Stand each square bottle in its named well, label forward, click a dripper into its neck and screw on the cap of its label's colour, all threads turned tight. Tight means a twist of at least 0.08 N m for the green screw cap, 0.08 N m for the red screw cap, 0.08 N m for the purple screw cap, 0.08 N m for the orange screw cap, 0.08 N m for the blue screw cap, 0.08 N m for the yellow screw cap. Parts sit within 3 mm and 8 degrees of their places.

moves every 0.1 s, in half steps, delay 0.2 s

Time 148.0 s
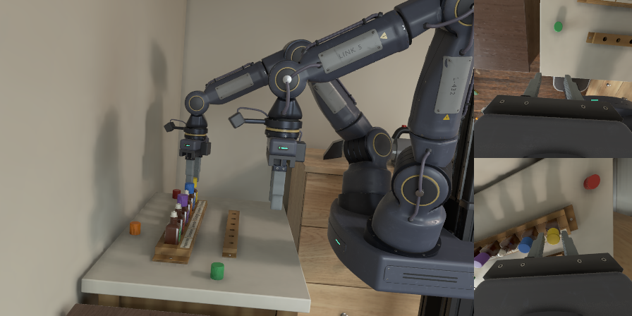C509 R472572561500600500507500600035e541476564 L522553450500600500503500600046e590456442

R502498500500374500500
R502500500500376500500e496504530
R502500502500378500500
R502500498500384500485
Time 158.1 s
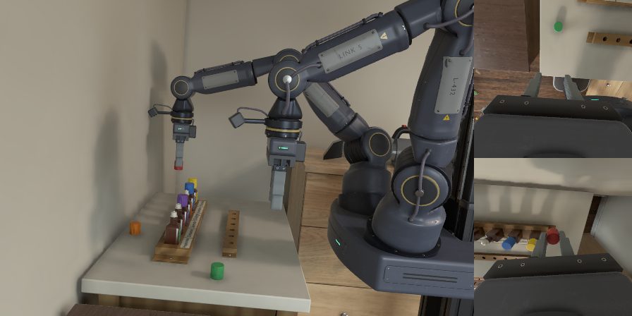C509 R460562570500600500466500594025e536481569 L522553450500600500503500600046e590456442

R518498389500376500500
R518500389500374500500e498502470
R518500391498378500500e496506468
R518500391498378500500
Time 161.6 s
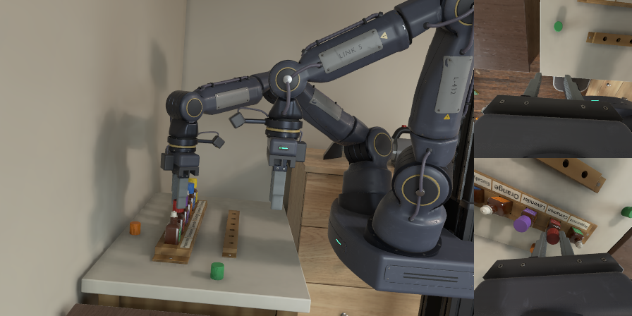C509 R470571497500600500545500411025e529495547 L522553450500600500503500600046e590456442

R504502502502624500500
R504502500502626500500
R504502500500628500500
R504502502500624500500
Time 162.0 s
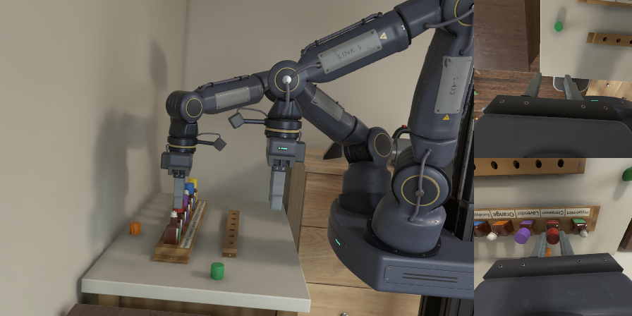C509 R470571497500600500480500402025e531494544 L522553450500600500503500600046e590456442

R504502502500626500500
R504502500500628498500
R504502500500626498500
R504502500500624500500
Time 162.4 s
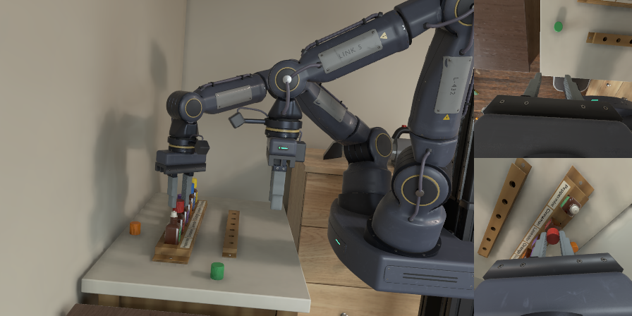C509 R470572497499600500411499453025e533492541 L522553450500600500503500600046e590456442

R502502502500624500500
R502502502500628500500
R502502502500626500500
R502502502500626500500
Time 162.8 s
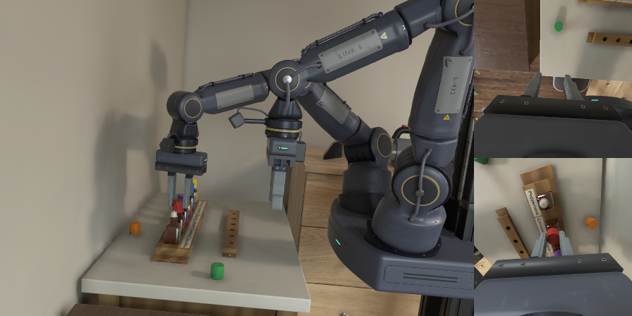C509 R470572497500600500408500539025e535492537 L522553450500600500503500600046e590456442

R502502502500624500500e512502473
R502502502500628500500
R502502502500626500500
R502502502500626500500
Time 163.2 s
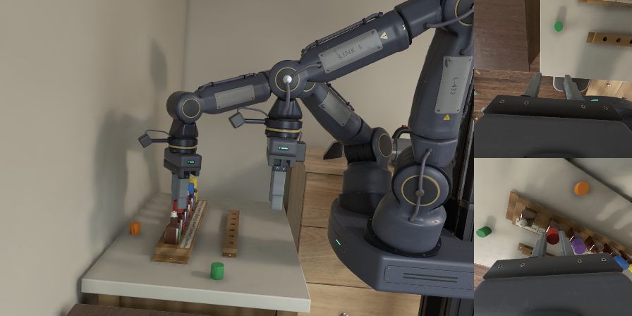C509 R470572497500600500473500596025e538492532 L522553450500600500503500600046e590456442

R502502502500626500500
R502502502500628500500
R502502502500626502500
R502502502500624502500
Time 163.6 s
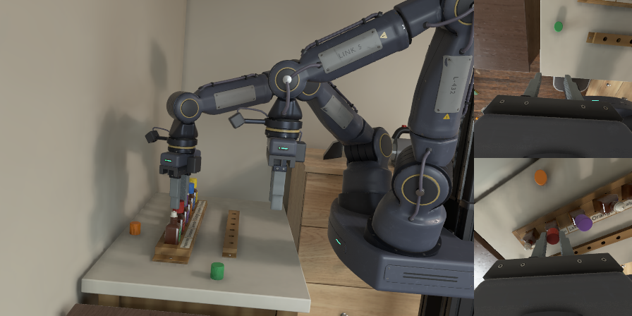C509 R470572497501600500558500582025e539492528 L522553450500600500503500600046e590456442

R502502502500628500500
R502502502500628500500e512514473
R502502502502626500500
R502502502502618500510
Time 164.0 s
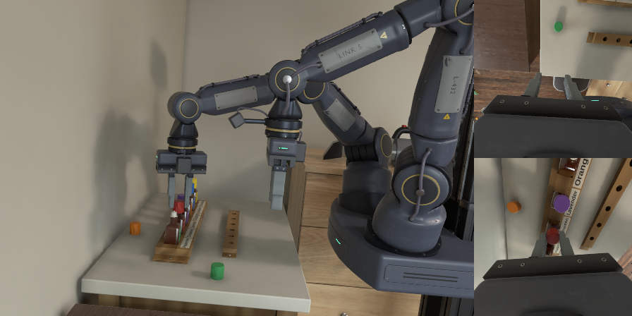C509 R470572497501600499600499507025e542494524 L522553450500600500503500600046e590456442

R502502502500576500500
hold
hold
hold
